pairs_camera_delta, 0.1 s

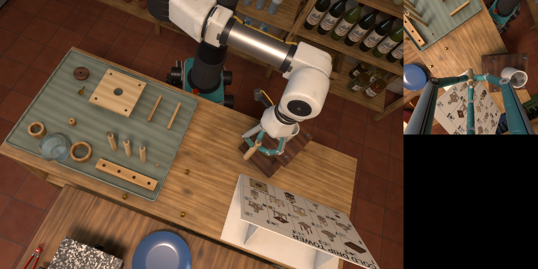R 160 27 846, -15 37 92, 98 -8 19, 14, tips 0 -13 199, 12 7 200, -12 7 199. Base. Camera 1037, 15 -38 -91

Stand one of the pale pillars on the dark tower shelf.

position x=+71 y=-6 z=-13 rotation rx=-0.2 ry=+0.8 rz=+1.8 grip=-14 thumb thumb_x=+0 thumb_y=+5 thumb_z=-2 index index_x=-6 index_y=-4 index_z=-2 middle middle_x=+8 middle_y=-4 middle_z=-3 | base forward=+0 left=+0 turn_left=+0.0
